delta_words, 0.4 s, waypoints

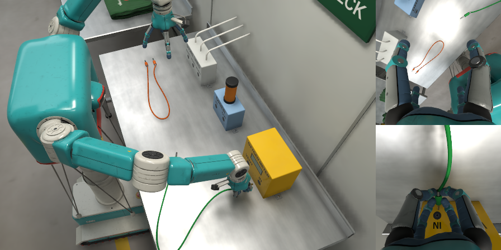R 184 1054 485, 20 98 7, 41 -15 90, 15, tips 0 -13 123, 13 0 123, 0 16 123, -15 0 123. L -86 682 868, 0 100 0, 20 0 -98, 126, tips 0 73 123, 73 0 123, 0 -73 123, -73 0 123. Base. Camera 1107, -1 80 59, 100 1 0

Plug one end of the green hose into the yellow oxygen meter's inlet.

R right 10 up 2 away 1 tipaway 0 close 15t500506497i491500496m500490496r510500496 L right 0 B500500500
